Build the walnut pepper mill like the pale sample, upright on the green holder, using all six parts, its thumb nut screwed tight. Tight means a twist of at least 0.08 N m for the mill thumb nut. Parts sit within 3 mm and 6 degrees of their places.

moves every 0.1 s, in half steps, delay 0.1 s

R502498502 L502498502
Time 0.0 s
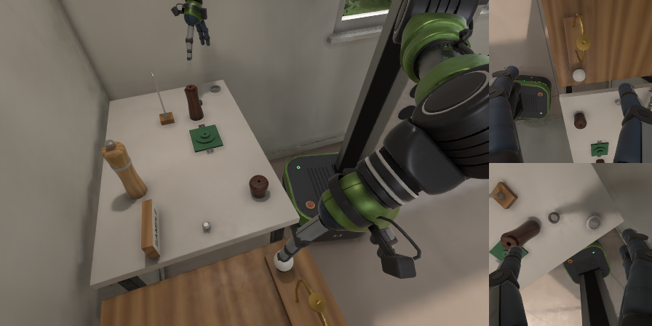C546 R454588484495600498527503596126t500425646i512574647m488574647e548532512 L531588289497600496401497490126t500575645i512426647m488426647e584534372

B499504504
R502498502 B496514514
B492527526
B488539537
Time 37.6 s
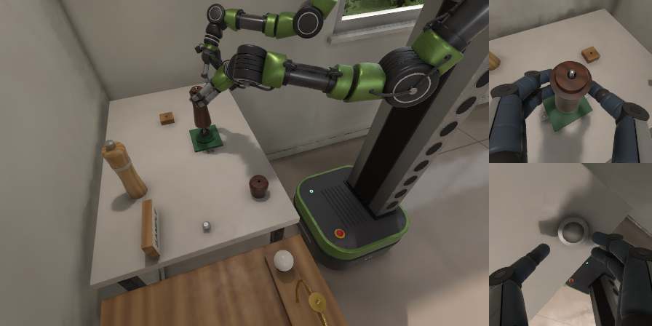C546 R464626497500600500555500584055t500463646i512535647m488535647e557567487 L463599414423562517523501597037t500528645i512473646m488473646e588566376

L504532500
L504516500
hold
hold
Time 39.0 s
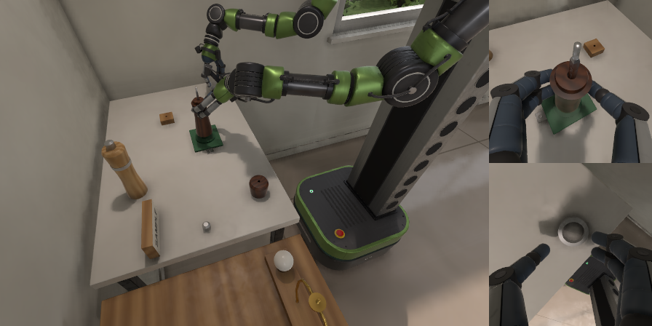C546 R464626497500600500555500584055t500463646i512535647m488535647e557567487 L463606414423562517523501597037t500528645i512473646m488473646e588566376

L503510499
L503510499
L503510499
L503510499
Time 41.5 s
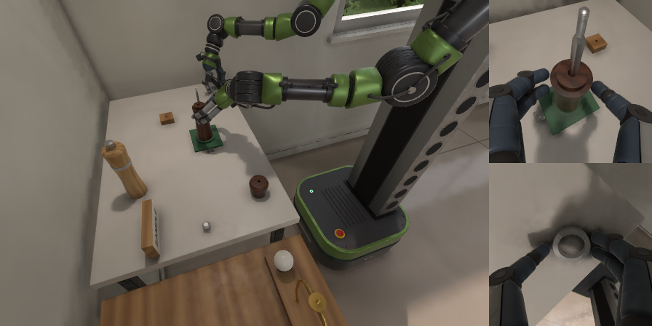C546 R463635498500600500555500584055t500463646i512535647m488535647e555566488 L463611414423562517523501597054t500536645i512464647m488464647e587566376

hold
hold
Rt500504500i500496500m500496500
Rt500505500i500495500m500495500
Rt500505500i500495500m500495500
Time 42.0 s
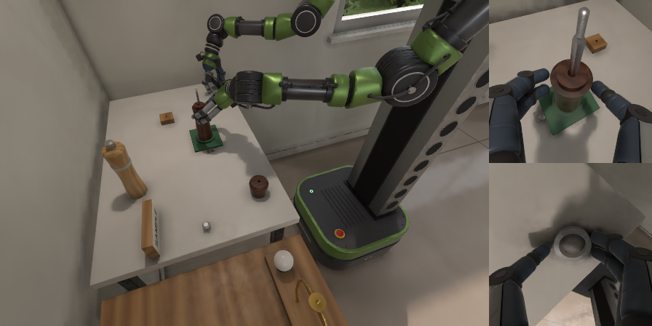C546 R463635498500600500555500584052t500465646i512534647m488534647e555566487 L463610414423562517523501597054t500536645i512464647m488464647e587566376

Rt500505500i500495500m500495500
Rt500505500i500495500m500495500
Rt500501500i500499500m500499500
Rt500505499i500497499m500496499
Rt500509497i500493498m500493498
R501496498t500512497i500491498m500491498 L504496500
R502480495 L517486496
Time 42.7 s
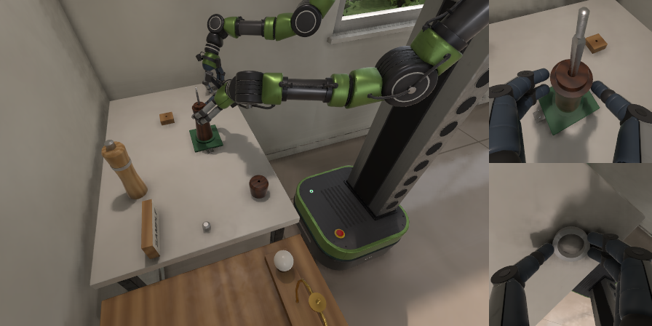C546 R463635498500600500555500584043t500470645i512530646m488530647e555566487 L463610414423562517523501597054t500536645i512464647m488464647e587566376

R501462487i500491498m500491498 L532474492
R501442463 L548464484501500498500
R499430436 L560466474
R499422408 L570484443501500498500
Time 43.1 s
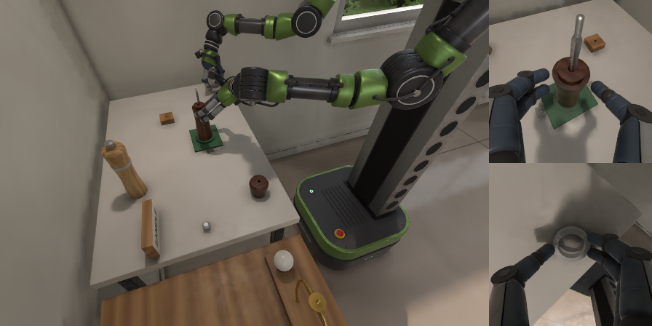C546 R463629495500600500555500584042t500470645i512529646m488530647e556567485 L468607413424562517523501597054t500536645i512464647m488464647e594569375

R498420390 L580506411500500496500
R496420378 L588524383498500490500
R498422375 L591530372496500485500
R498422375 L592532368495500481500
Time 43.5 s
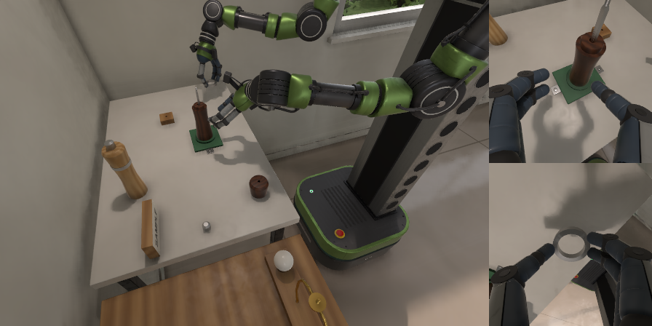C546 R462618479500600500555500584042t500470645i512529646m488530647e557568481 L479607401425564517523500597054t500536645i512464647m488464647e604572371

R500422376 L591532365495500476500
R502420376 L585532369495500472500
R502422376 L577532374494500469500
R502420374 L567532385493500471500
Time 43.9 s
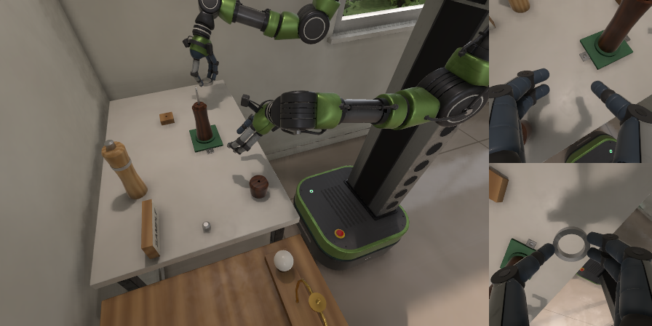C546 R462605459500600500555500584042t500470645i512529646m488530647e556568475 L494613379434573516523500597054t500536645i512464647m488464647e612574368

R502420376 L556530398492500473500
R502418376 L544526414493500475500
R502418376 L535522430494500478500
R502422376 L522514455496500485500
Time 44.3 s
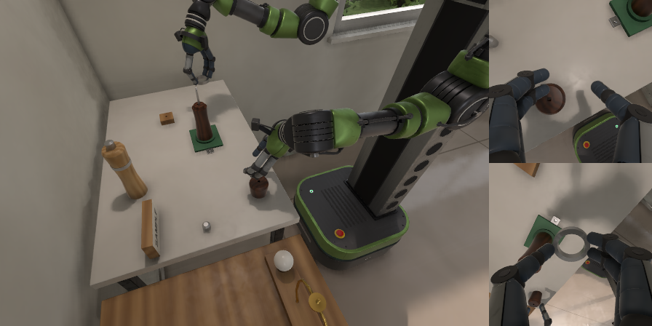C546 R462591436500600500555500584042t500470645i512529646m488530647e550564465 L505619360447584513523500597054t500536645i512464647m488464647e612574364

R503434379 L512506477
R504464401
R503500429
R502544460
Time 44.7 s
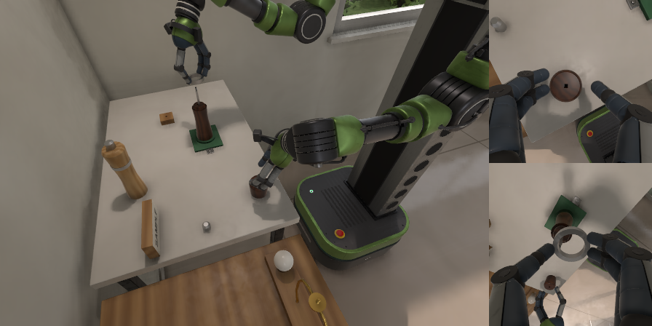C546 R461582418500600500555500584042t500470645i512529646m488530647e546561459 L507620355451587512523500597054t500536645i512464647m488464647e611574363

R501574483
R502584496
R504576502
R504548502
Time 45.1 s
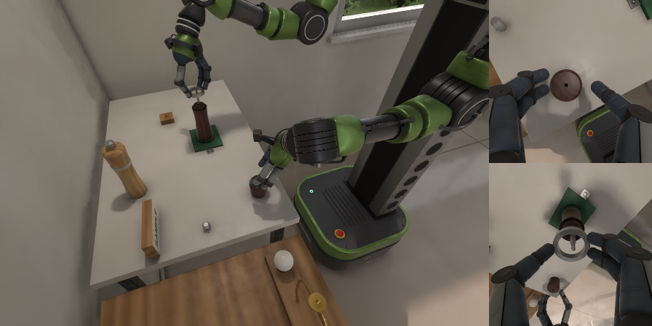C546 R462593413500600500555500584042t500470645i512529646m488530647e549562458 L507620355451587512523500597054t500536645i512464647m488464647e611574363

R504524502
hold
hold
hold
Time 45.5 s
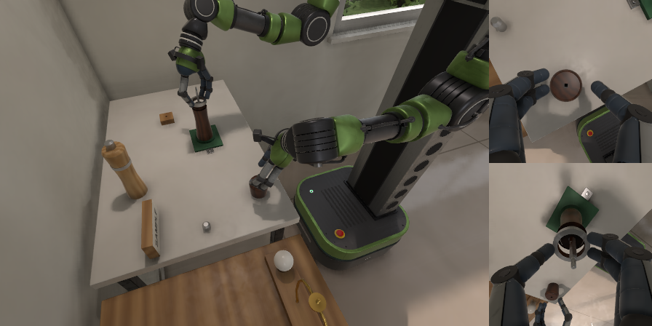C546 R462598413500600500555500584042t500470645i512529646m488530647e550563458 L507620355451587512523500597054t500536645i512464647m488464647e611574363

hold
hold
hold
R501498503 L501500503
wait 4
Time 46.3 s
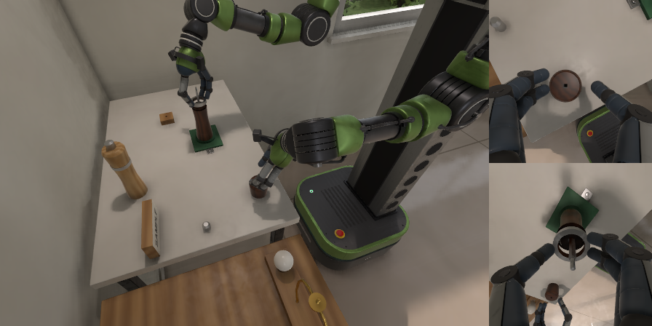C546 R462598414500600500555500584042t500470645i512529646m488530647e550563458 L507620356451587512523500597054t500536645i512464647m488464647e611574363

R501498503
R501500503499500502500
R501504503
R502508501
R502508501
R502508501
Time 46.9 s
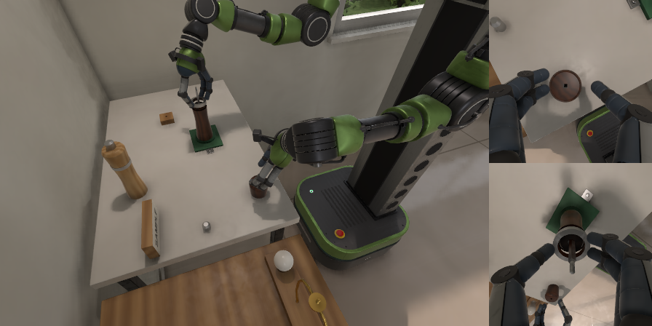C546 R461599414499600500555501584042t500470645i512529646m488530647e550563458 L507620356451587512523500597054t500536645i512464647m488464647e611574363

R502510501
R502510501
R502510501
R502508501
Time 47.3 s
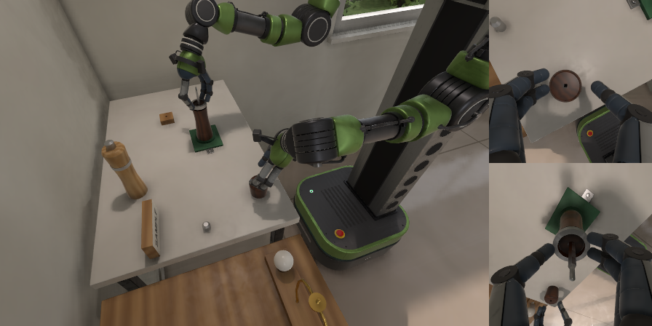C546 R461601414499600500555501584042t500470645i512529646m488530647e551563459 L507620356451587512523500597054t500536645i512464647m488464647e611574363

hold
hold
hold
hold
Rt500505499i500495499m500495499 L502510495t500503500i500497500m500497500
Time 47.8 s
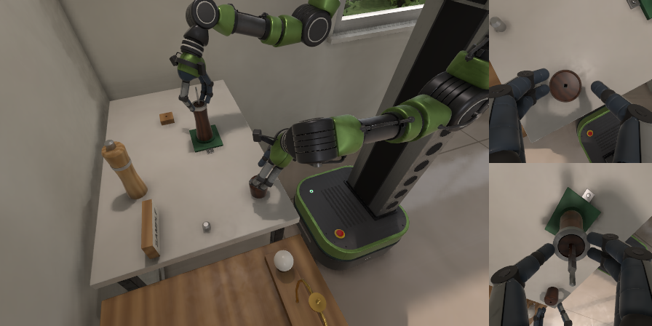C546 R461602414499600500555501584042t500470645i512529646m488530647e551563459 L507620356451587512523500597054t500536645i512464647m488464647e611574363

Rt500500501i500499500m500499500 L505522489
Rt500498500i500502500m500502500 L505538489
Rt500498500i500503500m500503500 L505548493
Rt500497499i500504500m500504500 L503550497
